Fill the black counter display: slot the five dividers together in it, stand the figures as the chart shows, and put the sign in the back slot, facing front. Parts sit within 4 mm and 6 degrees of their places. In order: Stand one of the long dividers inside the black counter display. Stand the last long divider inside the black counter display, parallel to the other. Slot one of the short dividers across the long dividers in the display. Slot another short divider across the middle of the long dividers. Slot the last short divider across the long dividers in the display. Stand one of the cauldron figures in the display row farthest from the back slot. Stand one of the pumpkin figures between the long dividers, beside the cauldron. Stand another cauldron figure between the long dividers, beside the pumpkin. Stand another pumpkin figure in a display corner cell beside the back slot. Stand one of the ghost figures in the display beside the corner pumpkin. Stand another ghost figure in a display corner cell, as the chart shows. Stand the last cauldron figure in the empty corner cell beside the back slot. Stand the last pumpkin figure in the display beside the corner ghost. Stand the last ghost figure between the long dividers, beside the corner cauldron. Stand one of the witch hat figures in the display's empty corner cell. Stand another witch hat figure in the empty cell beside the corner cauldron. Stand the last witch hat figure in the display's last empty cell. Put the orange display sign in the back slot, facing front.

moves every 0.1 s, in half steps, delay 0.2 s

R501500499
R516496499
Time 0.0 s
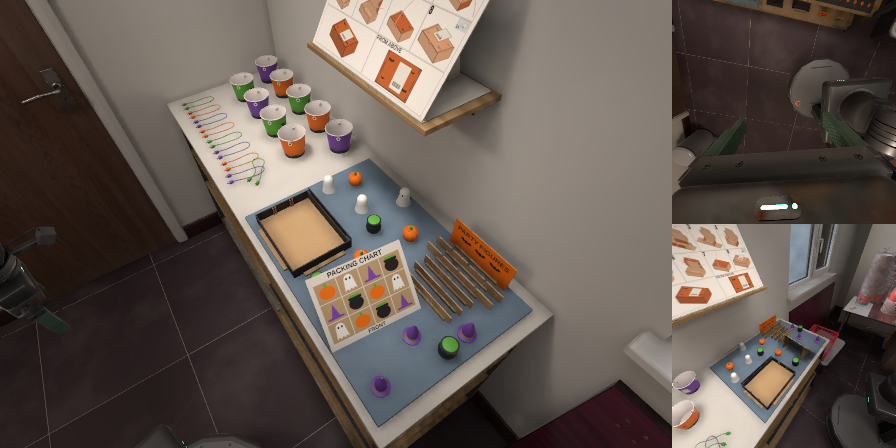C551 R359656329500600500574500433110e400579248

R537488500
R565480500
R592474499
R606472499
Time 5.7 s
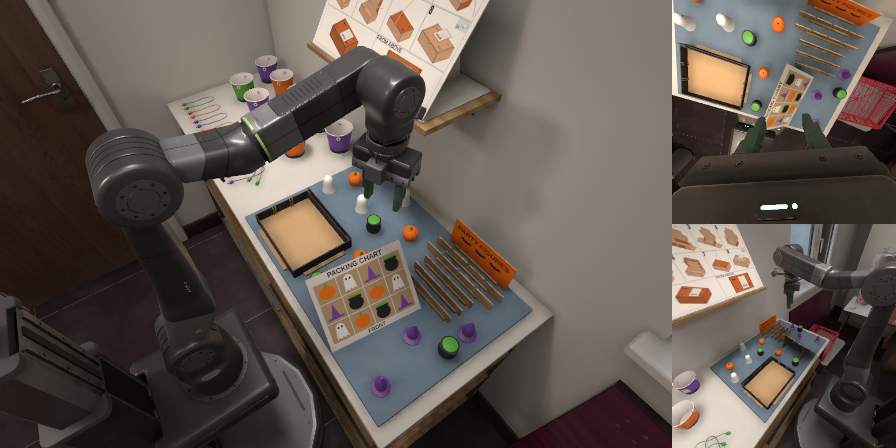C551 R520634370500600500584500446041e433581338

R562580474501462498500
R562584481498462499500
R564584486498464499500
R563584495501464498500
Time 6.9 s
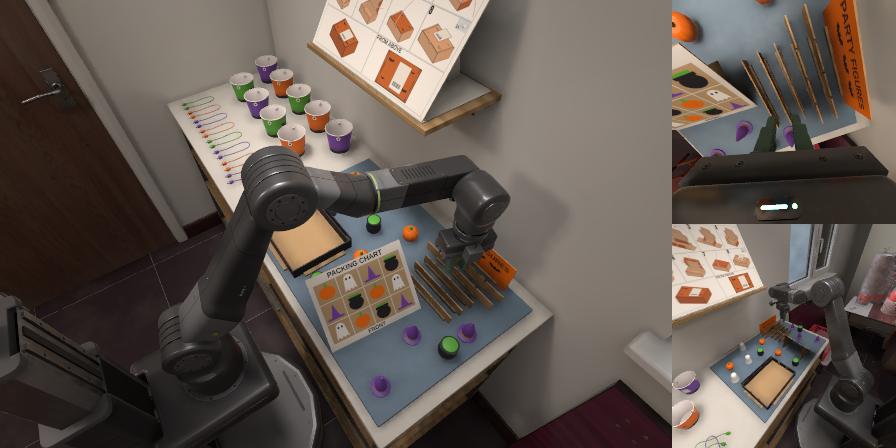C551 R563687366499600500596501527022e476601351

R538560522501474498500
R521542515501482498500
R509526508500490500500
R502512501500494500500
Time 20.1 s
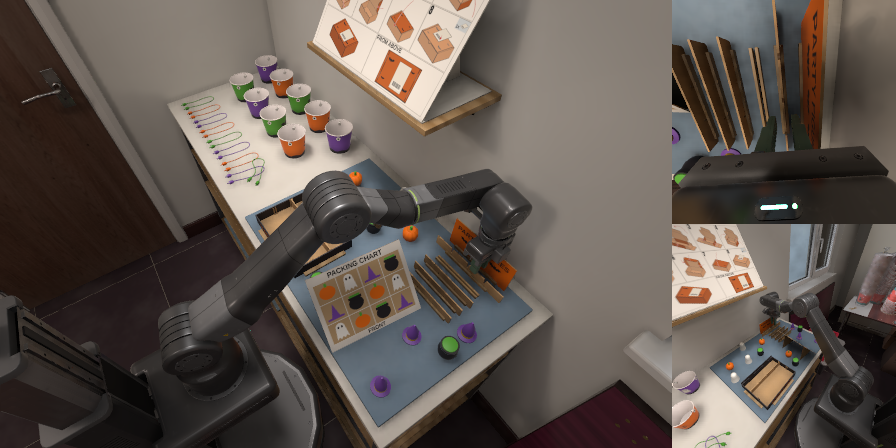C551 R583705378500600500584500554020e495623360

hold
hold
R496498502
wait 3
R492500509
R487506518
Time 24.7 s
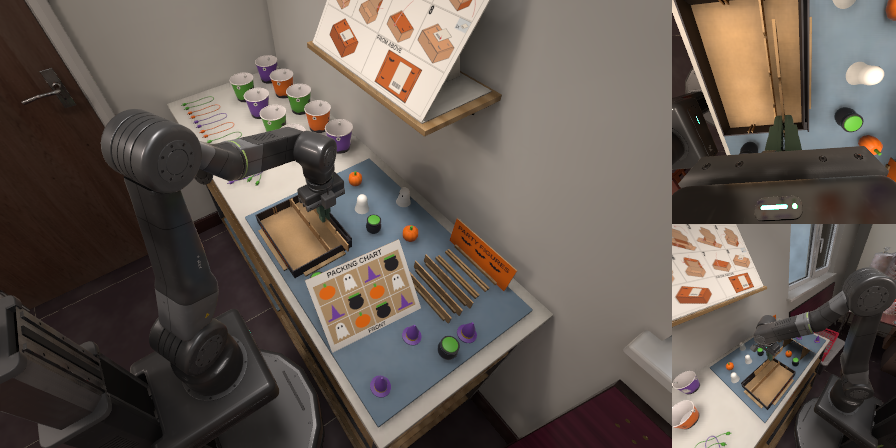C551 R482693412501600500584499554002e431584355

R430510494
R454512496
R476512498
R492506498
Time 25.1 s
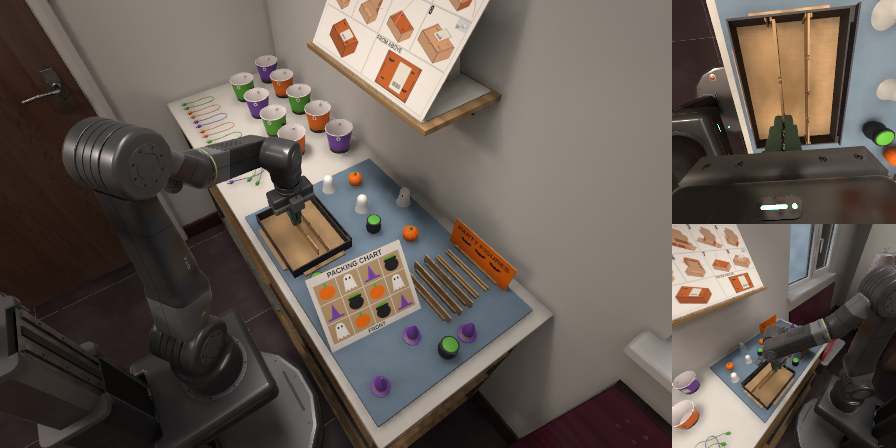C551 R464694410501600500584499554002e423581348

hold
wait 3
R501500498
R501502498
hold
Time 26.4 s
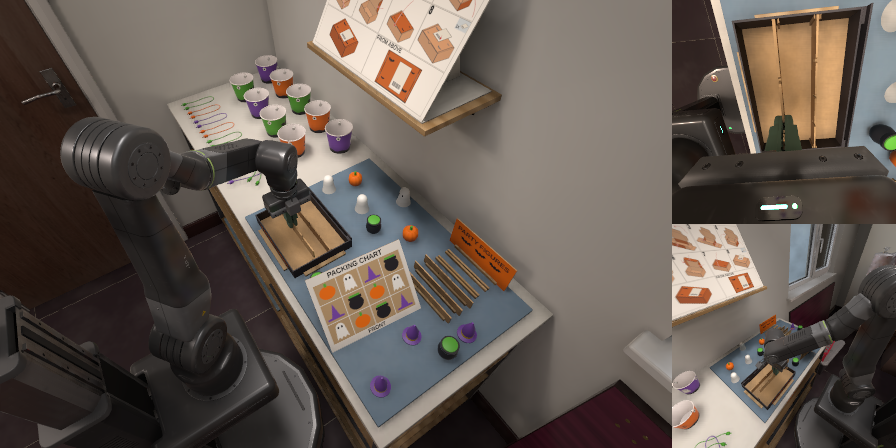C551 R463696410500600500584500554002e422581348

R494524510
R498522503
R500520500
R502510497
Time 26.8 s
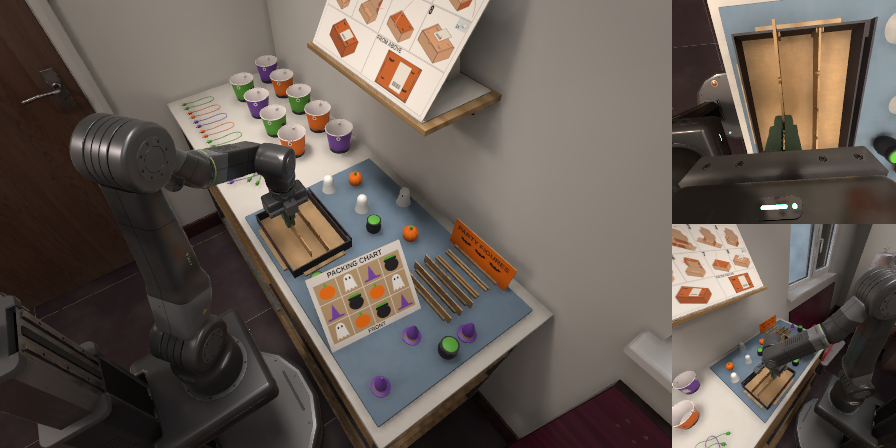C551 R460701414499600502584500554002e423582353

R504504493
R501508494498500499500
R499516497497500498500
R498526499
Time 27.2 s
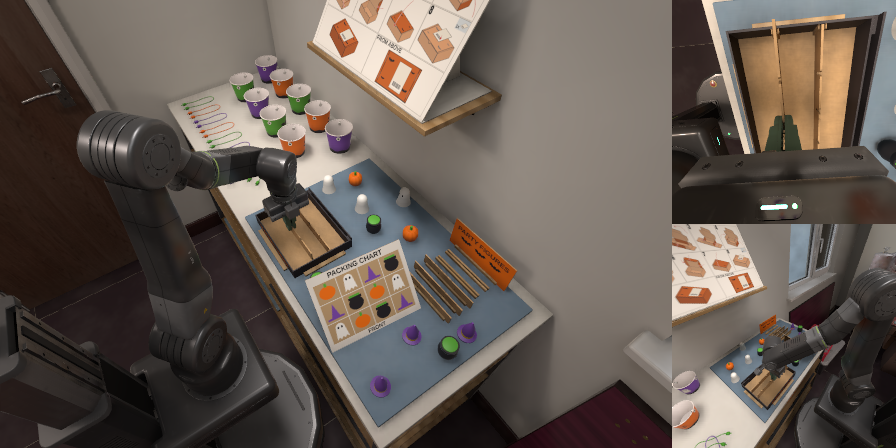C551 R461703414499600502584500554002e424583354

R499528502
R499526502
R500522500
R501512498
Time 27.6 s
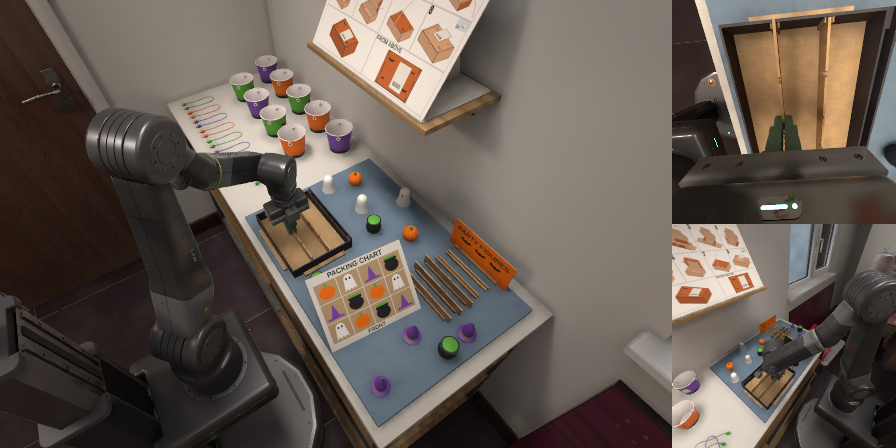C551 R460708414500600500584500554002e425584359

hold
hold
R499500497498500499518
hold
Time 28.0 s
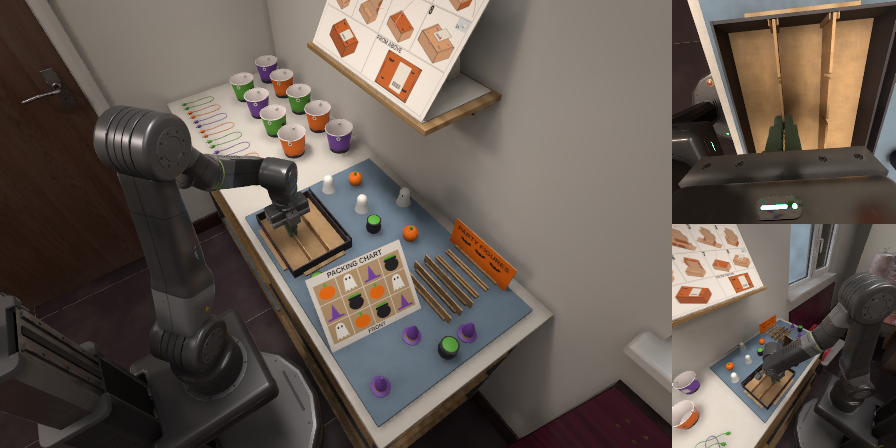C551 R460711414500600501584500554002e426585361

hold
R501500498500500500500
hold
hold
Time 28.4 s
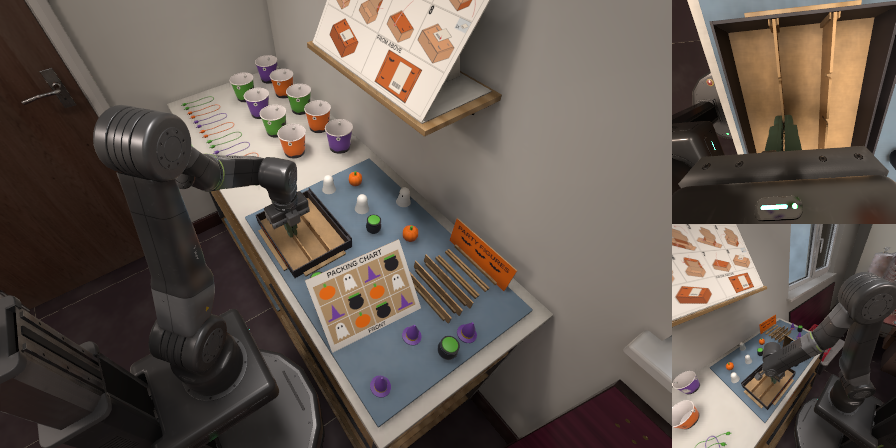C551 R460711414500600500584500554002e426585361

hold
hold
hold
hold
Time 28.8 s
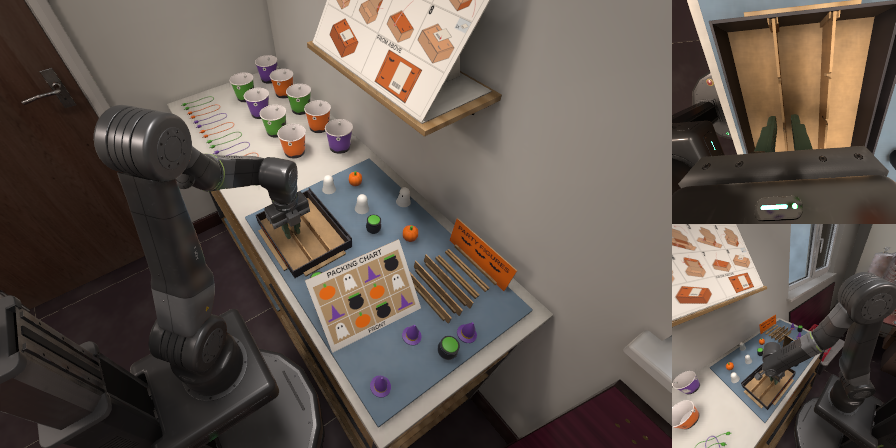C551 R460711414500600500584500554020e426585361

R498482499
R501464498
R510458494
R527464490
R556474479
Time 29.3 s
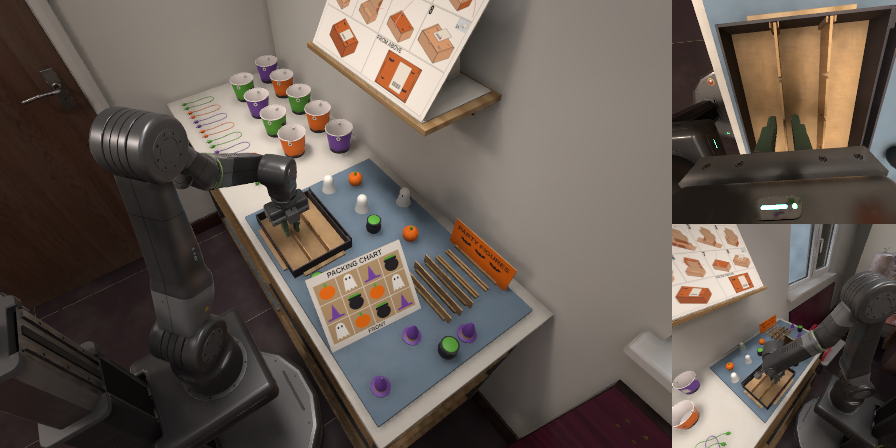C551 R460708414500600500584500554020e425584358

R583480472
R600488468
R603492467
R603496467
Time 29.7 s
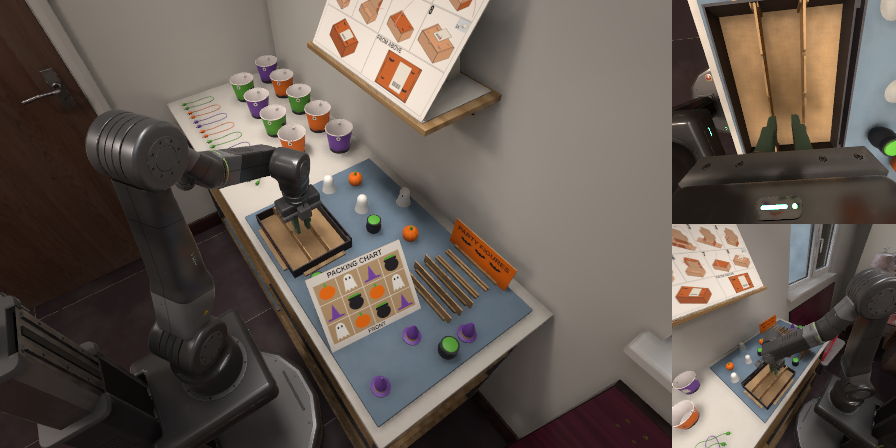C551 R472702410500600500584500554020e428583355

R603498470
R604498473
R605498475
R604496477
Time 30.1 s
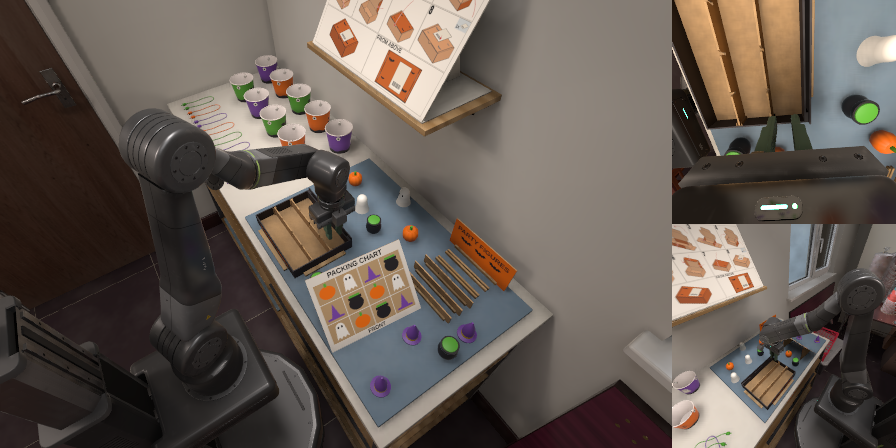C551 R494701404499600500584500554020e437585357

R604496480
R605494483
R605494483
R601494473
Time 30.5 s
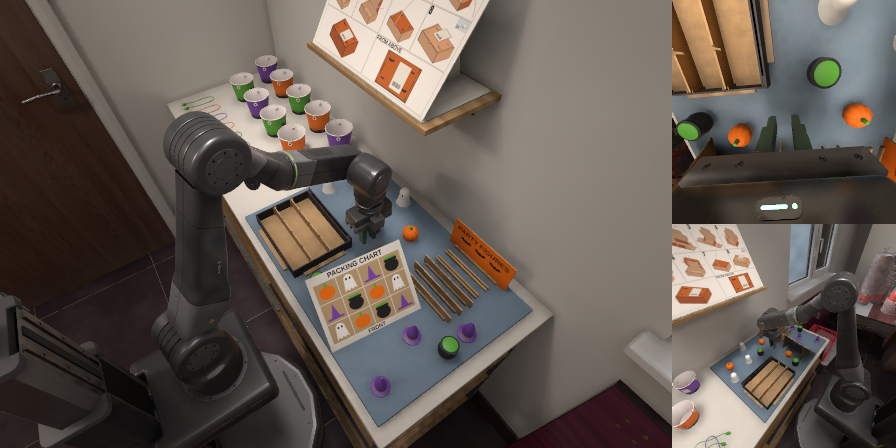C551 R517700399499600500584501554020e450590360

R597496462
R592498450
R588502440
R584506436
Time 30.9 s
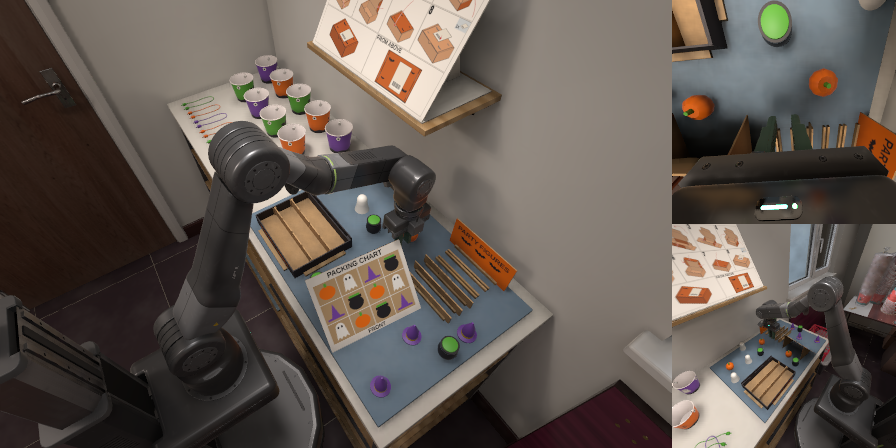C551 R539699393499600500584501554020e464597361

R578510434
R568516440
R553520450
R533520468
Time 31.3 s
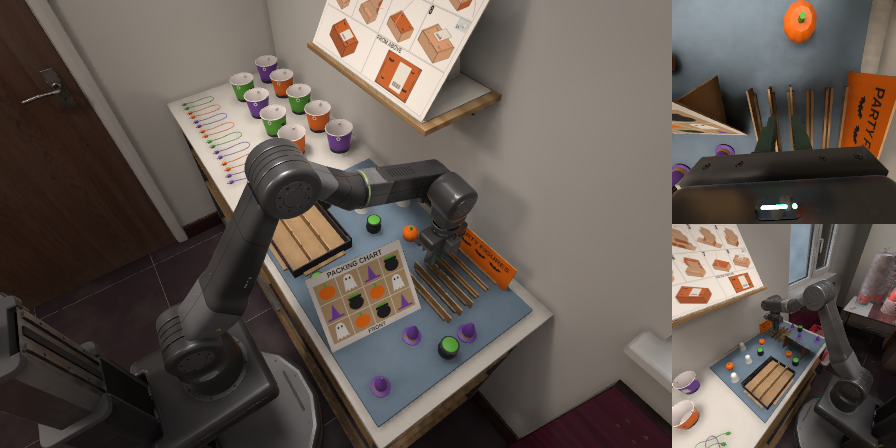C551 R557701380499600500584500554020e476603358

R516516484
R503508495
R498502499
hold
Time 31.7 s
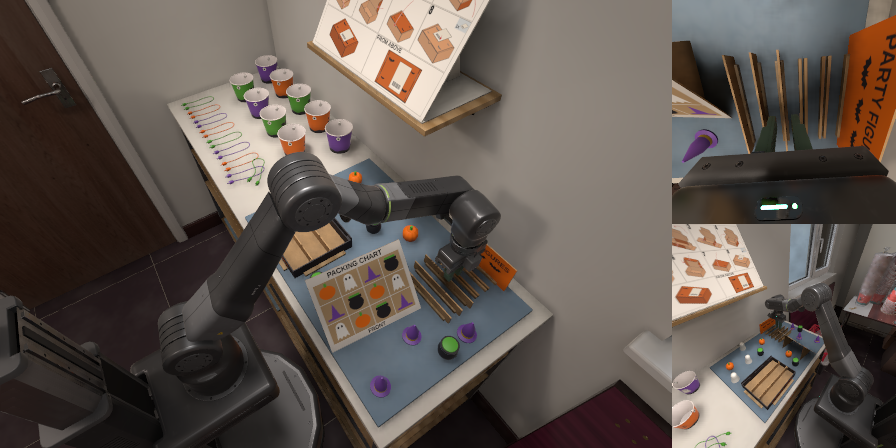C551 R566705372500600500584500554020e483608355

hold
hold
hold
R497498501
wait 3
R496506500
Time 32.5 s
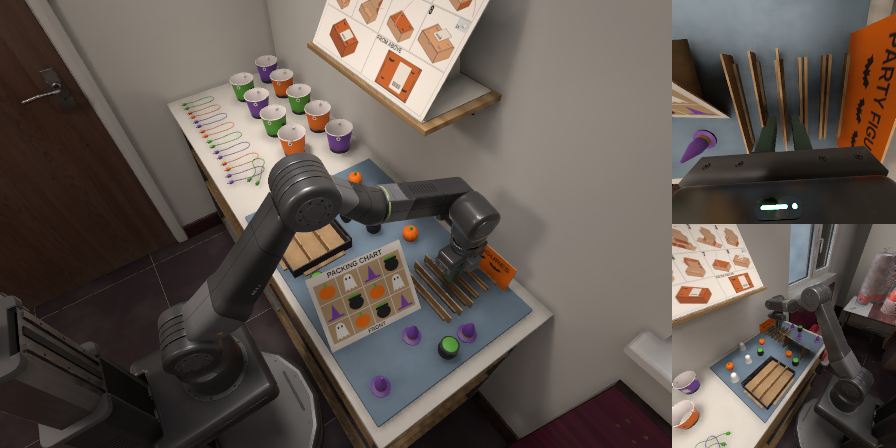C551 R566705372500600500584500554020e483608356

R496516500
R497528501
R498532499
R498526499
R498516499
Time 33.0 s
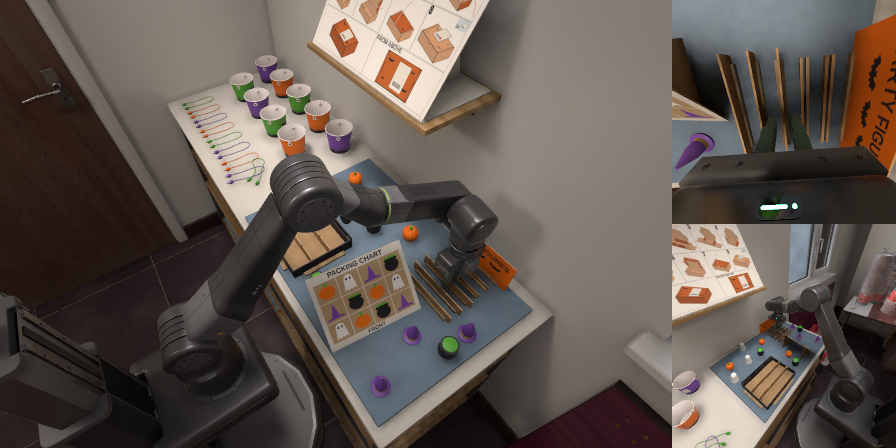C551 R566709372500600500584500554020e484609356

hold
hold
R497498501500500500480
hold
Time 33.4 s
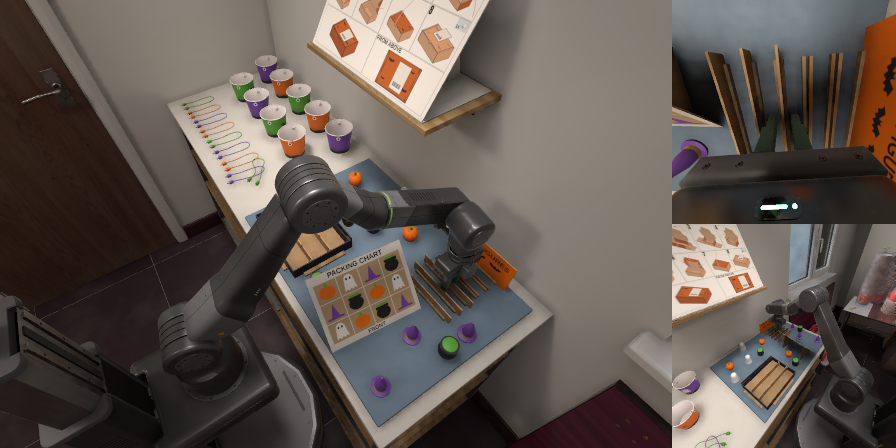C551 R566713372500600500584500554020e485611357

hold
hold
hold
hold
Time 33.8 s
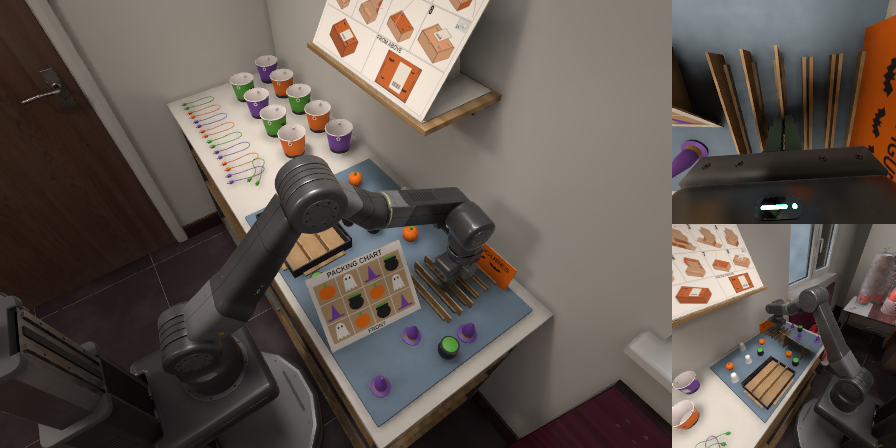C551 R565713372500600500584500554002e485611357

hold
hold
R497478501501502498500
R495458504501508498500
R482444522500518500500
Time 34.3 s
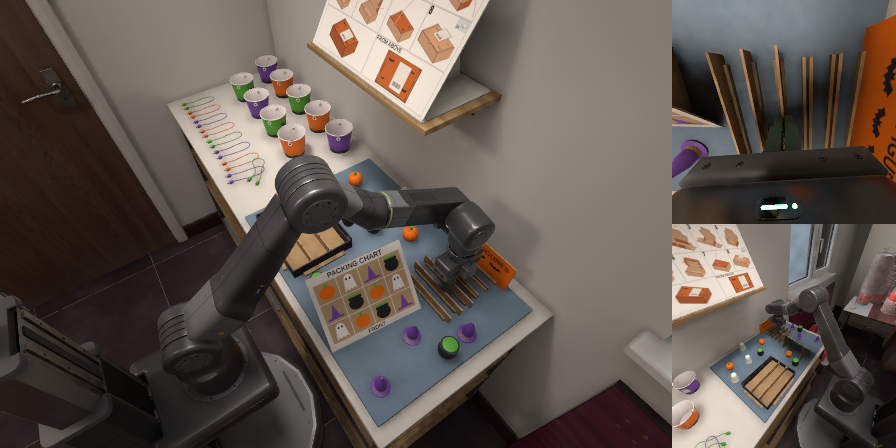C551 R565713372500600500584500554002e485611357

R465442544500528500500
R450450561500536500500
R442460571500538500500
R438472575499538502500
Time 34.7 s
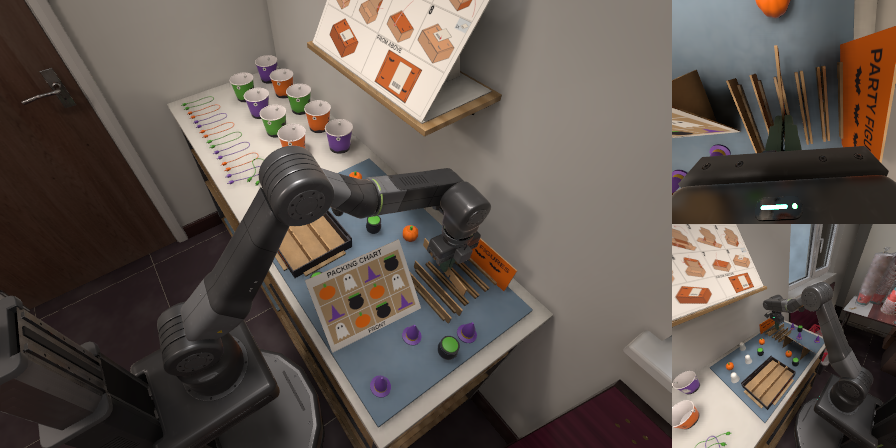C551 R561702379501600500592499539002e479606357

R434478573499538502500
R429480570502538501500
R427482566502540501500
R421482560500540500500
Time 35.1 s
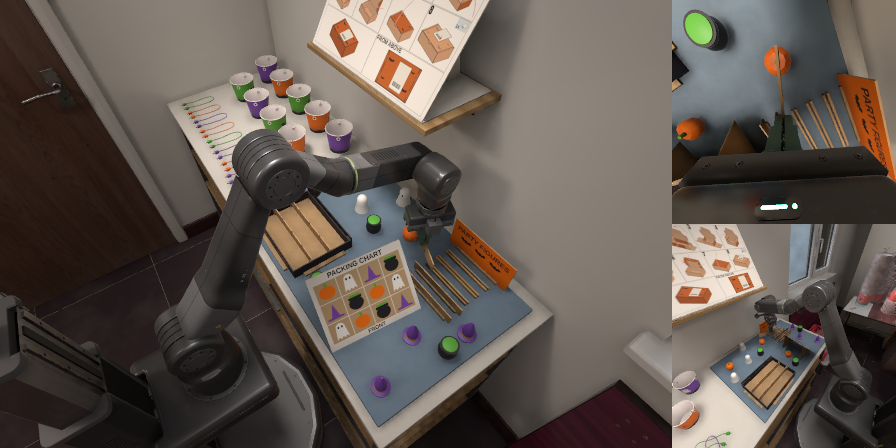C551 R547696394500600499599500512002e470601362

R416486553500538500500
R410486535502538501500
R404486518502538501500
R401488500500538500500
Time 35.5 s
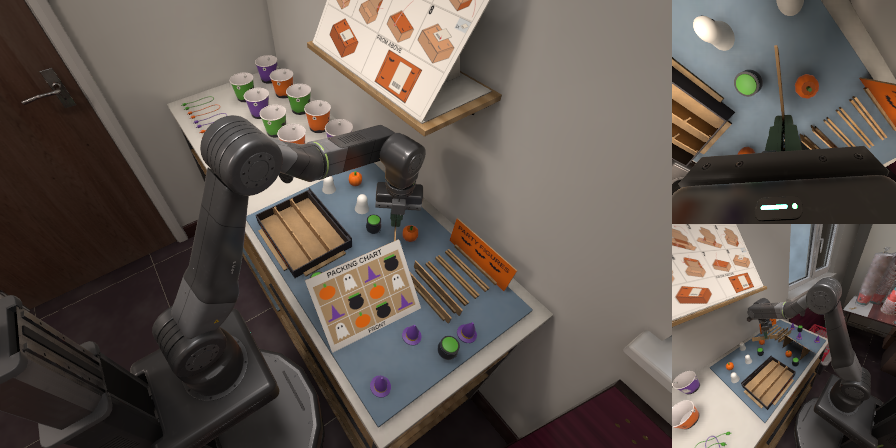C551 R530693407500600500598500483002e459596365

R400492488500540500500
R402496482502540501500
R403500480502538501500
R401502484499538502500
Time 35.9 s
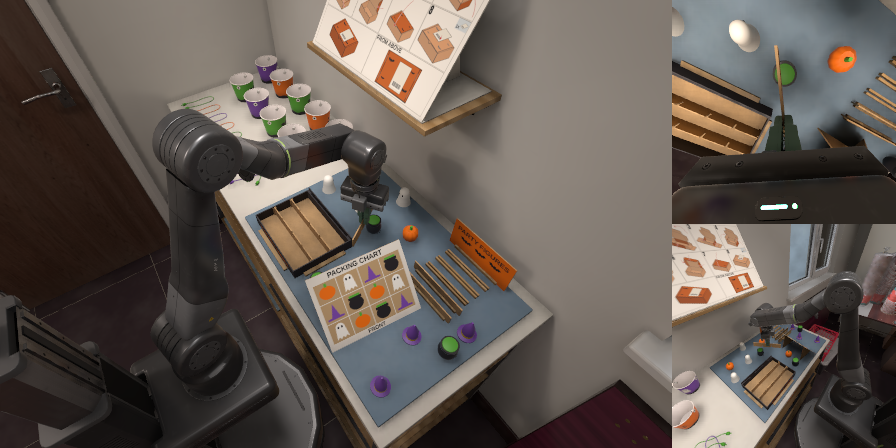C551 R509691407501600500589499455002e445588360

R399506490499538502500
R402512494500538500500
R409516498502536501500
R426524501501532503500
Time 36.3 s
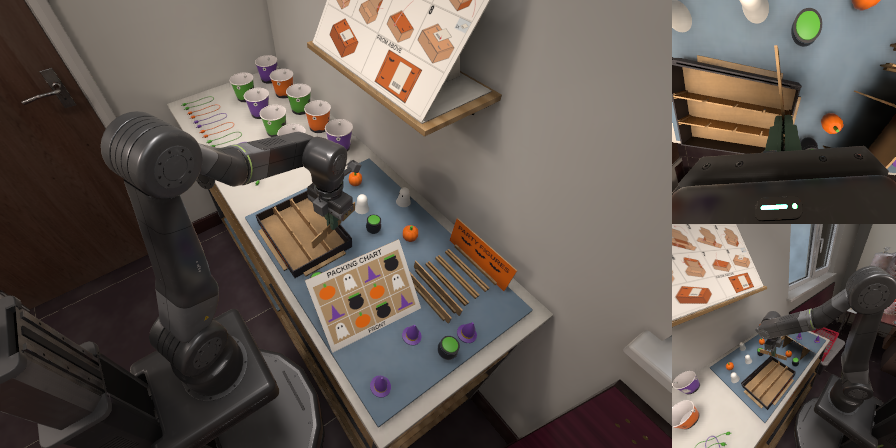C551 R488692404501600500573499432002e432583352

R444530500501526503500
R468526500500518500500
R487518499500510500500
R498510499
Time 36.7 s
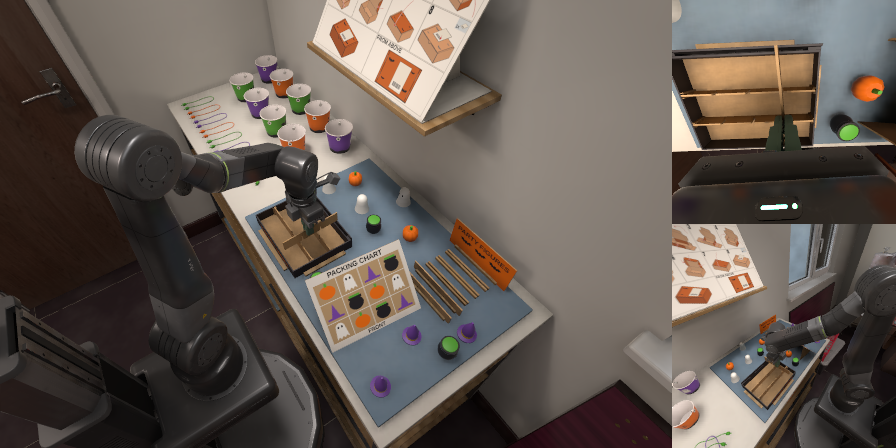C551 R473698404500600500556500417002e426582349

hold
hold
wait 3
R501500498
hold
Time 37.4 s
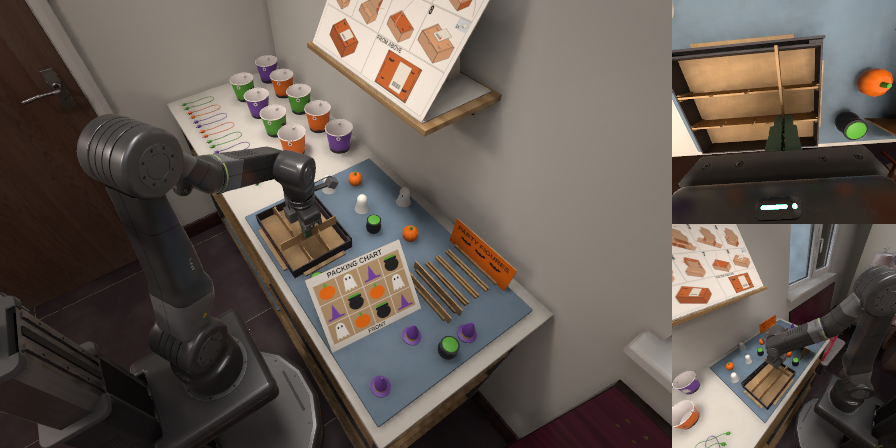C551 R473700404500600500554500416002e426582350

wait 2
R501508498502500497500
R503518499503500495500
R502520501503500495500
R500518500
R498512496
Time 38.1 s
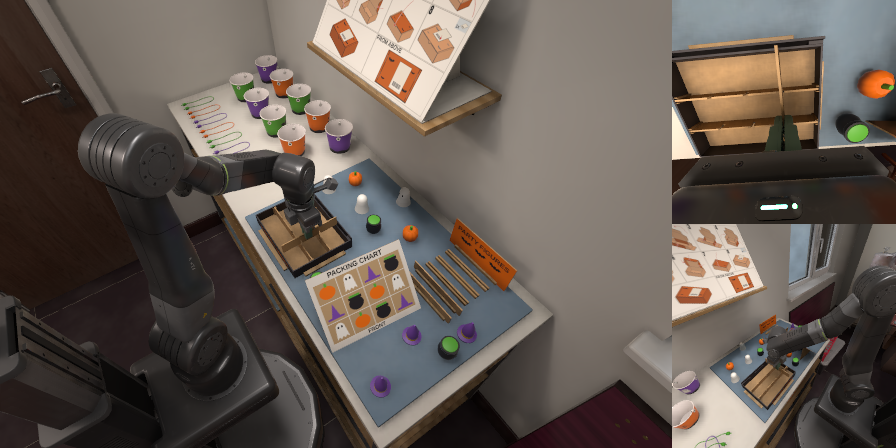C551 R473701404502600501554500416002e426582351

R496506495
R496508495501500503500
R498516499497500505500
R502524501
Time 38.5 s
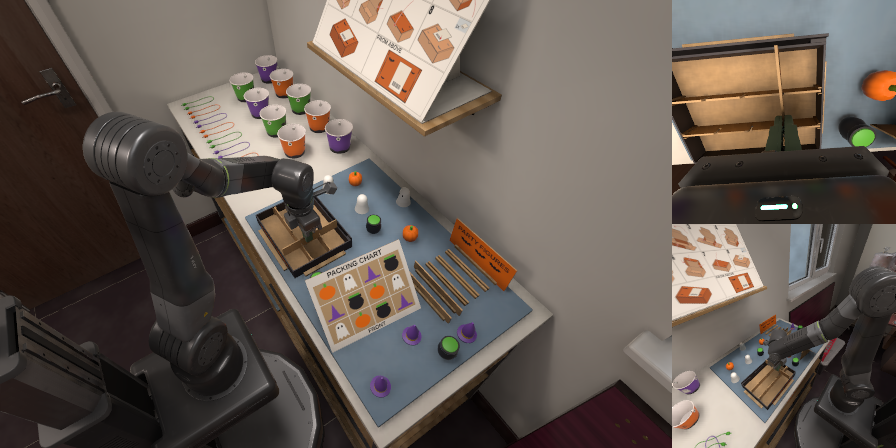C551 R473704404503600502554500416002e427582352

R502528501498500503500
R501526498
R501522498
R499512497
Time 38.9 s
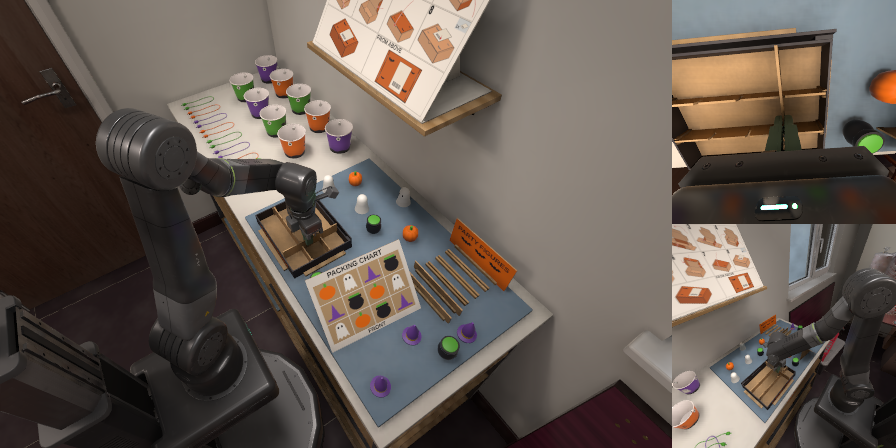C551 R473709404500600500554500416002e430584356

hold
R500500500
hold
R500500500501500498518
hold
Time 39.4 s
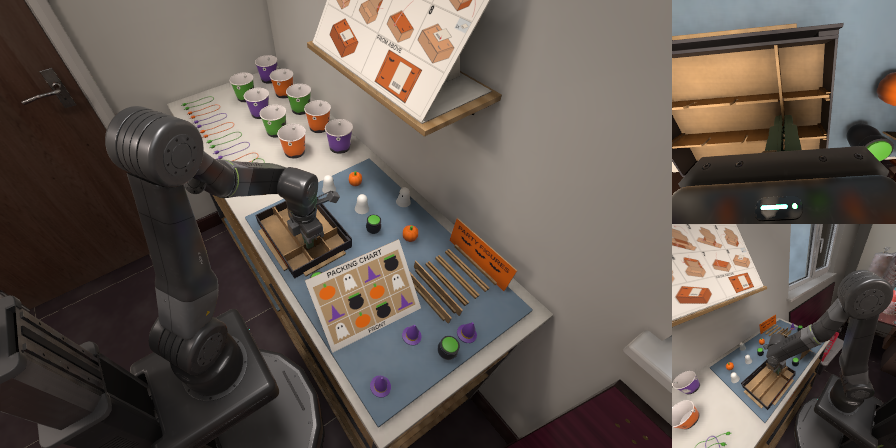C551 R473712404500600500554500416002e431585359

hold
hold
hold
hold
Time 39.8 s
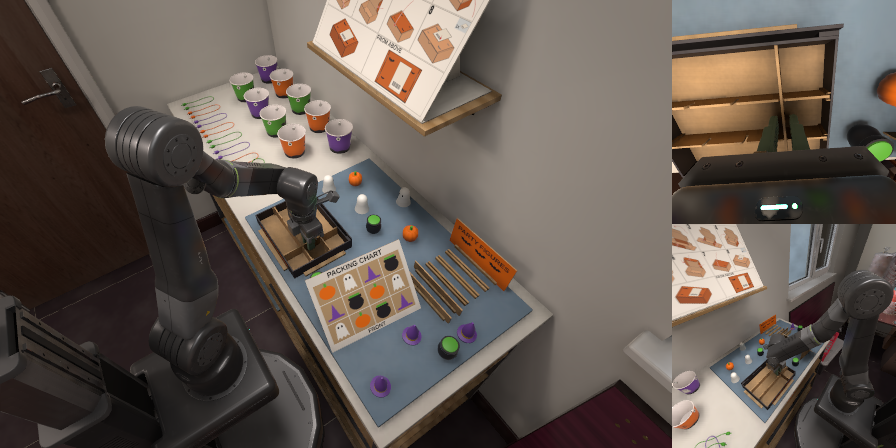C551 R473712404500600500554500416020e431585359

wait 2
R501480498
R501462498
R512448495500490500500
R526446492499480502500
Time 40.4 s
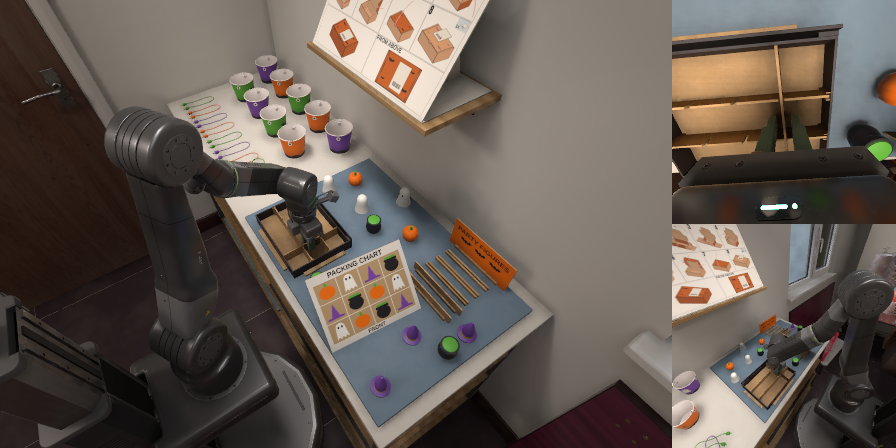C551 R473711404500600500554500416020e430584358

R548448489500472500500
R566458486500468500503
R576468484500464500500
R581474485500464500500
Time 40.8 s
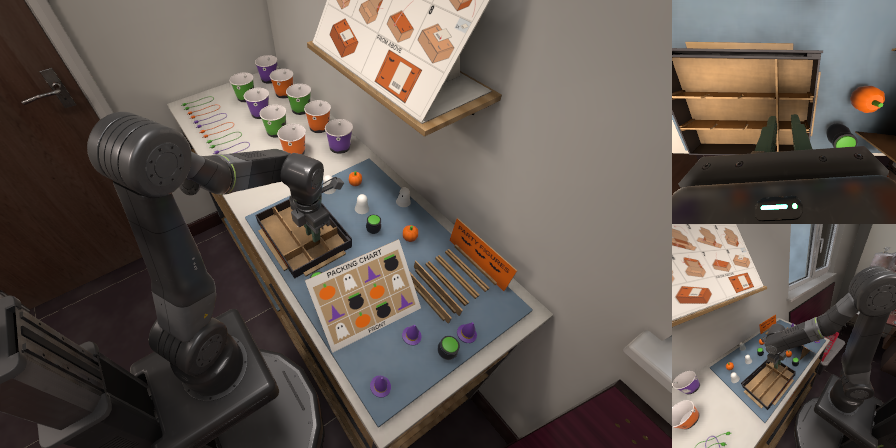C551 R479700403500600500564500423020e429583351

R584480487498464499500
R585484489498464499500
R585486494500464500500
R585486494501464498500
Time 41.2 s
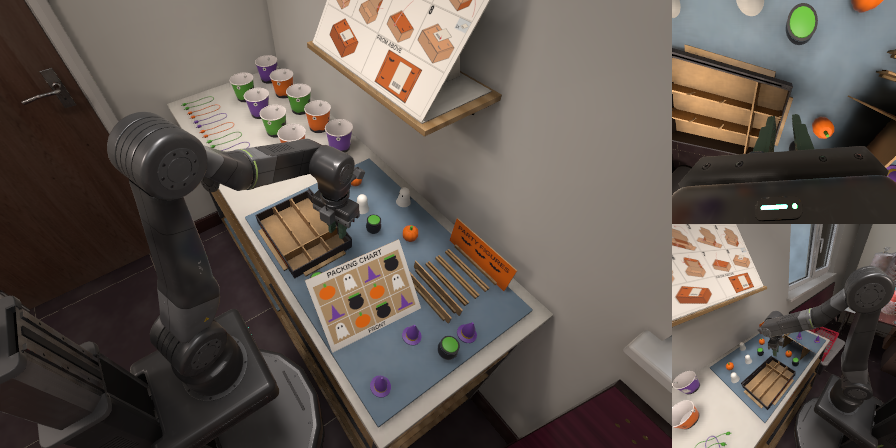C551 R496694400500600500582500443023e435584352

R585490494501464498500
R586494492499462497500
R585498489498462499500
R584500484500464500500
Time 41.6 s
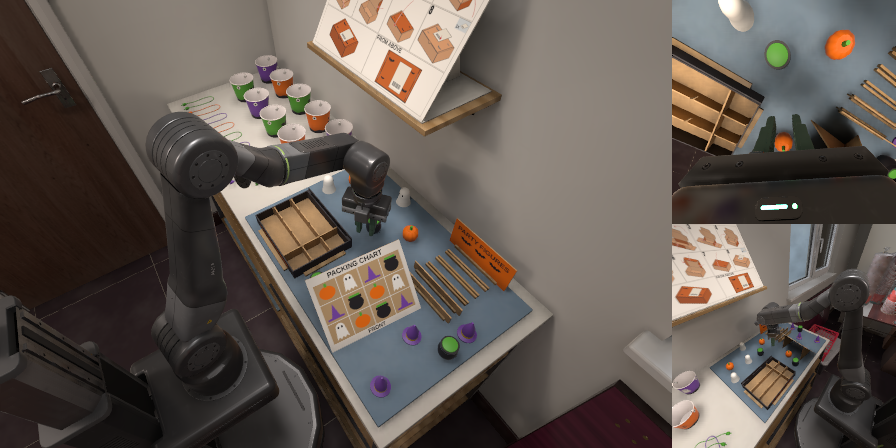C551 R514691399500600501594501467023e446588356

R581504473501464498500
R577506464501464498500
R569508453500464500500
R565512445500464500500
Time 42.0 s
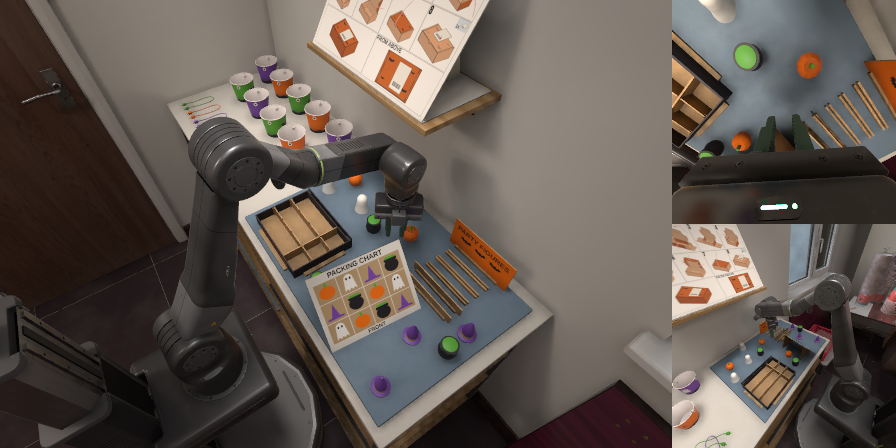C551 R533692395500600500600500494023e457593359

R557516438499464497500
R550518434499464497500
R547522432500464500500
R543528435500466500500
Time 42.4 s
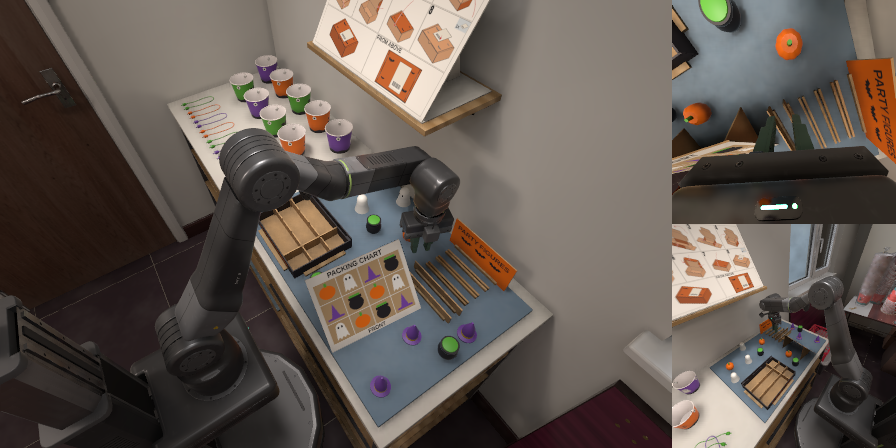C551 R547694384500600500598500521023e467597357

R532534445499470497500
R522532458499474497500
R511528474500482500500
R503520488500490500500
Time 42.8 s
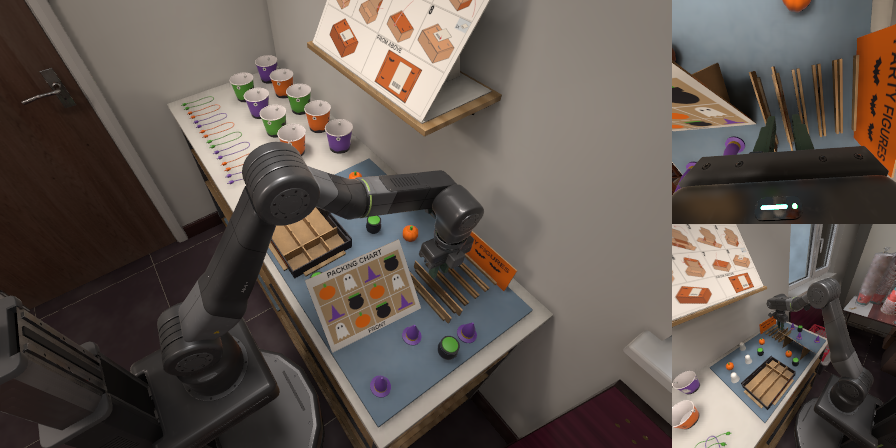C551 R557701370500600500589500545023e475601353

R499510497500494500500
hold
hold
hold
